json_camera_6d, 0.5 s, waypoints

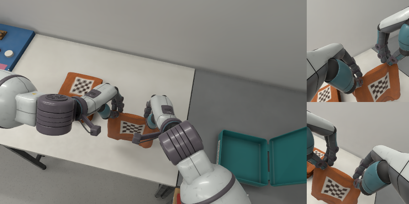R -14 55 772, -31 32 90, 9 -93 36, 0, tips 22 53 151, 30 69 154, 6 66 152. L -126 31 776, 21 44 87, -37 86 -34, 0, tips 23 -50 152, 29 -70 155, 5 -68 154. Base. Camera 986, 7 -47 -88
{"right": {"position": [-0.014, 0.055, 0.772], "rotation": [-0.948, -0.191, -0.255, 0.089, -0.927, 0.363], "gripper": 0.000, "thumb": [0.022, 0.053, 0.151], "index": [0.030, 0.069, 0.154], "middle": [0.006, 0.066, 0.152]}, "left": {"position": [-0.126, 0.031, 0.776], "rotation": [0.904, 0.250, -0.345, -0.370, 0.864, -0.343], "gripper": 0.000, "thumb": [0.023, -0.050, 0.152], "index": [0.029, -0.070, 0.155], "middle": [0.005, -0.068, 0.154]}, "base": [0.000, 0.000, 0.000]}

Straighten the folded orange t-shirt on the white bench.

{"right": {"position": [-0.013, 0.053, 0.773], "rotation": [-0.948, -0.191, -0.255, 0.089, -0.927, 0.363], "gripper": 0.000, "thumb": [0.024, 0.071, 0.143], "index": [0.029, 0.054, 0.148], "middle": [0.006, 0.063, 0.150]}, "left": {"position": [-0.125, 0.029, 0.777], "rotation": [0.906, 0.247, -0.343, -0.366, 0.865, -0.343], "gripper": 0.000, "thumb": [0.024, -0.071, 0.143], "index": [0.029, -0.053, 0.148], "middle": [0.006, -0.062, 0.151]}, "base": [0.000, 0.000, 0.000]}
